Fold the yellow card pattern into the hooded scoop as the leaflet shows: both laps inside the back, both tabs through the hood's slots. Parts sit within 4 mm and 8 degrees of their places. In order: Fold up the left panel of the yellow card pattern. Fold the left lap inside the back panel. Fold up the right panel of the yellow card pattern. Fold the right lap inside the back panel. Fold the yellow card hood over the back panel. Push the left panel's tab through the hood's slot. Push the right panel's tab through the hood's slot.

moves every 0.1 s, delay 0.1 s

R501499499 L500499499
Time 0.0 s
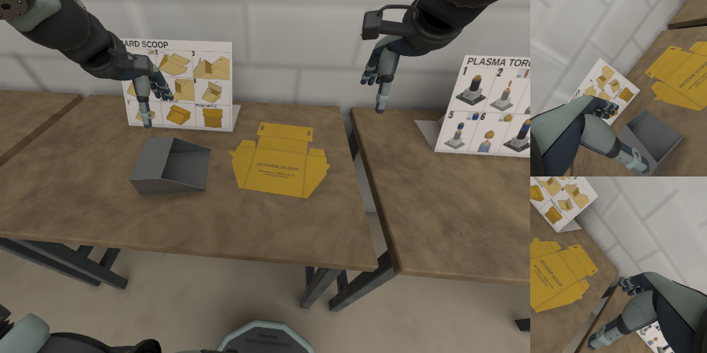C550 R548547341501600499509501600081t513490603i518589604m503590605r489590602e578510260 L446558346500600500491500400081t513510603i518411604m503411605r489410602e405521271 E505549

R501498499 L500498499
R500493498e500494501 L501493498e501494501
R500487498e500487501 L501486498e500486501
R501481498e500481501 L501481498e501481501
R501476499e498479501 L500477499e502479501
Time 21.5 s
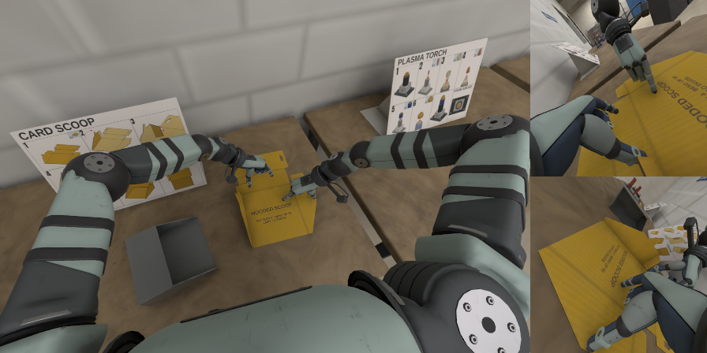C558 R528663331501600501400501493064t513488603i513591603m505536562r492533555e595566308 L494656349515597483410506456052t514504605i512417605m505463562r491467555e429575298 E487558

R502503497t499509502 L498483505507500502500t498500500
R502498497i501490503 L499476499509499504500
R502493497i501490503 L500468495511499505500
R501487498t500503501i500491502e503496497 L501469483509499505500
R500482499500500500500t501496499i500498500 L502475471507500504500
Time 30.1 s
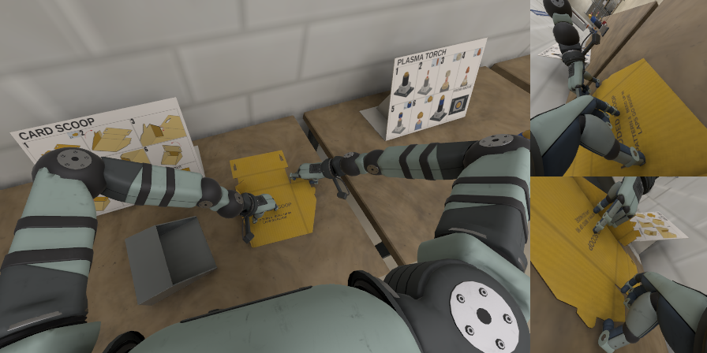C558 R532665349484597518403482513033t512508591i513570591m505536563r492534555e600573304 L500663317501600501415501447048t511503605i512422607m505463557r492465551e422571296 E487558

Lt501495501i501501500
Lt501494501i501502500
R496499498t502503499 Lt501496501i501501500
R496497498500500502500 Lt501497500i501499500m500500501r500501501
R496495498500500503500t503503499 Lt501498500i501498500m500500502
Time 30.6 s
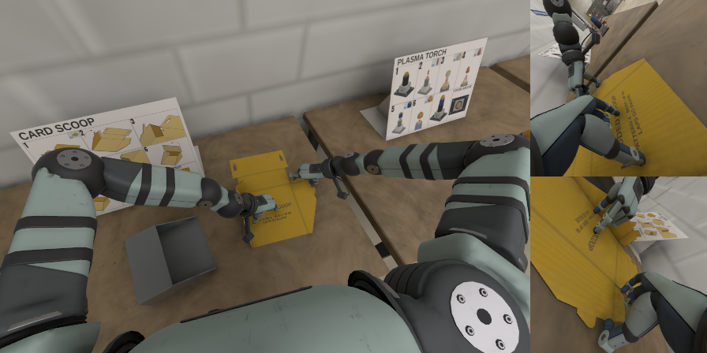C558 R532665348484597518403482513033t512508591i513570591m505536563r492534555e600573304 L500663316501600501415501447048t512503605i512422606m506463555r491464549e422571296 E487558

R495492498500500503500 Lt501499500i501497500m500500503r500501502
R494490498500500504500 Lr500501502
R494489498500500505500t504504498 Lm500500502r500500502
R493488497500500505500e506501494 Lt501499500i501496499m500500502r500500502
R492488497500499504500e505500495 Lt501500500r500500502
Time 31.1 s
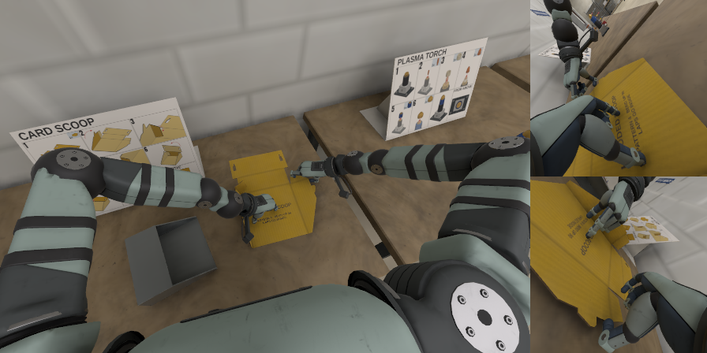C558 R531660348478596519404476513032t512508592i513570591m505536563r492534555e602572302 L499663316501600501415501447049t512504604i512422607m505463559r491466552e422571296 E487558

R491488496500499503500t504504498
R489488496 Lm500500501
R489488496t504502498 Lr500500501
R488489495 Lm500500501
R486490495498499501500
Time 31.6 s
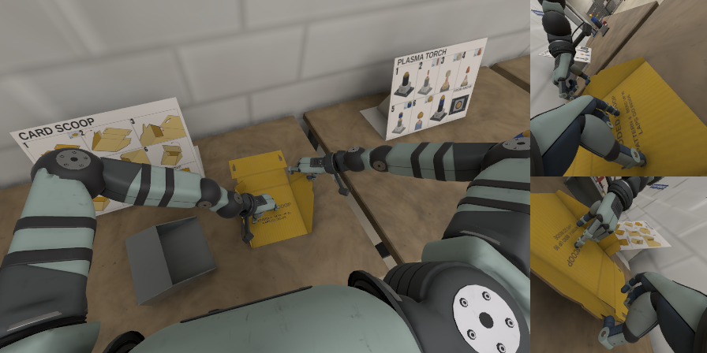C558 R528654347475595519405473512029t513512590i513570591m505536563r492534555e604571300 L499663317501600501416501447049t512504604i512422606m505463560r491466554e422571296 E487558

R485492495498498501500t503499499
R484494495498497500500
R484495494497497500500t502497500
R484494495498497501500
R483495495498497501500t500497500
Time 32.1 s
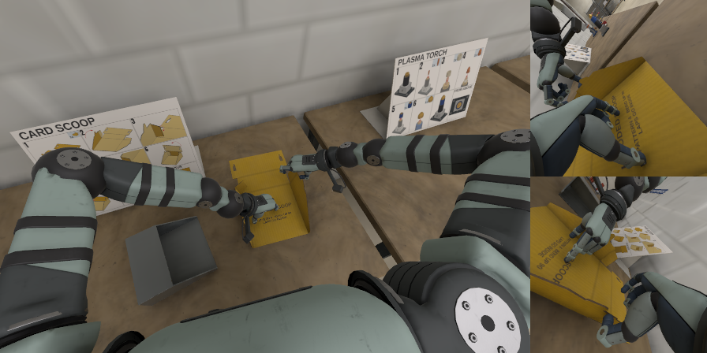C558 R521649345474596514404473509030t515511590i513570591m505536563r492534555e602568302 L500663316501600501415501447049t512504604i512421606m505463561r491466554e423571296 E487558

R482498494498498500500t499498499
R481501494498497500500
R480504493497495500500t499499499
R481508493497494500500t499498499
R482510494496494499500t499498499
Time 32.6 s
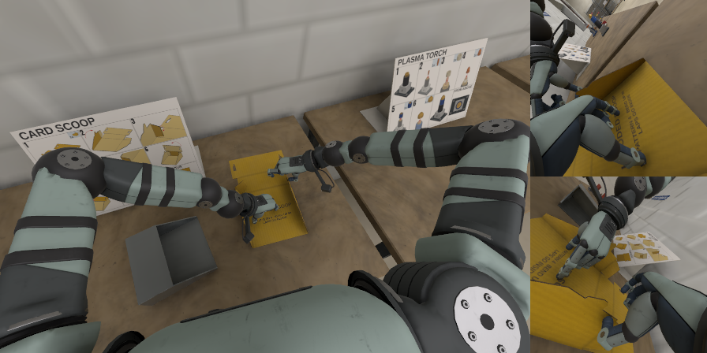C558 R511650342473596508404473503031t514509591i513570591m505536563r492534555e596568308 L500663316501600501415501447049t512504604i512421606m505463561r491466554e423571296 E487558

R485511495496495498500t499499499
R487511496496495497500e483508511
R489511497497496498500e486509509
R491510497499498498500
R493509498500499498500
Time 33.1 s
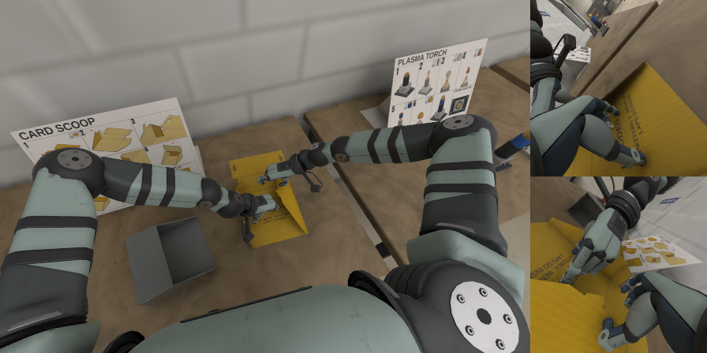C558 R504656339476597499403476496032t513509591i513570591m505536563r492534555e587571314 L500663316501600501415501447049t512504604i512421606m505463561r491466554e423571296 E487558

R494508499500500498500
R496506499500500498500
R498503499500500499500
R503497500t500500499
R510490502500500499500
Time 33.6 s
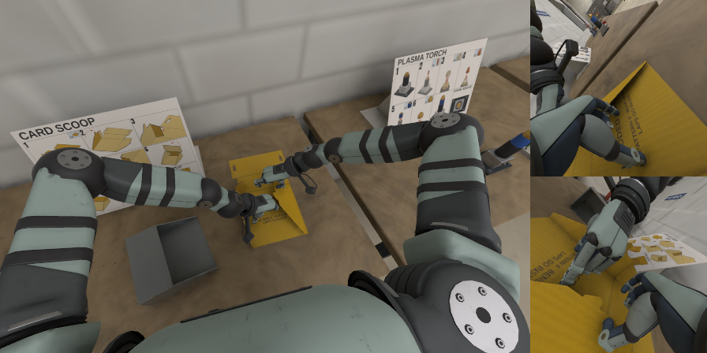C558 R502659339479598499402479495032t512509591i513570591m505536563r492534555e583572316 L500663316501600501415501447049t512504604i512421606m505463561r491466554e423571296 E487558

R518486504
R524484506
R529488507500500502500
R530494507500500504500
R528500507499500505500t500499500
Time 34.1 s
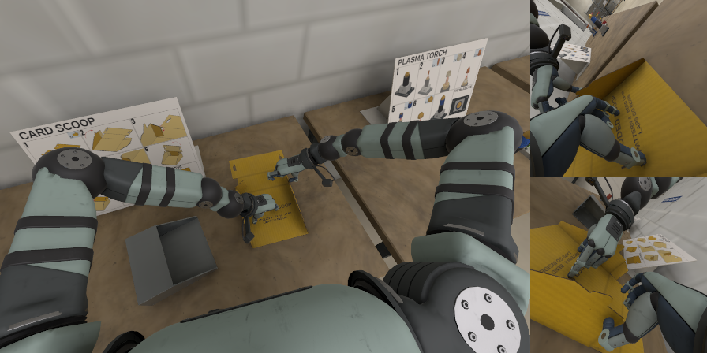C558 R514652341478598499403478496031t512509591i513570591m505536563r492534555e591567311 L500663316501600501415501447049t512504604i512421606m505463561r491466554e423571296 E487558

R524505507499500505500t501500500
R517506504500500503500
R507503501
hold
Rt499500500
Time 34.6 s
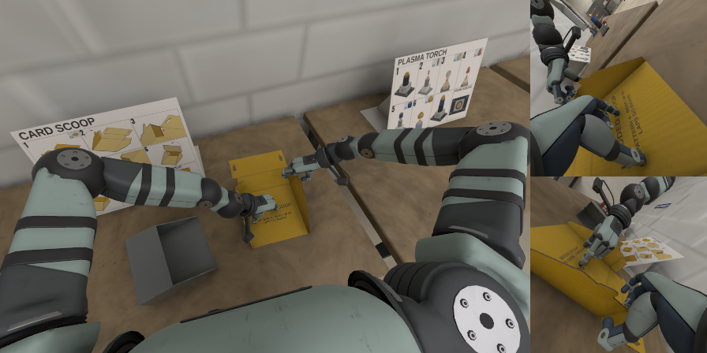C558 R523653344472596499404472496031t513509591i513570591m505536563r492534555e597569307 L500663316501600501415501447049t512504604i512421606m505463561r491466554e423571296 E487558

hold
L500500500500500500500
hold
hold
hold
hold
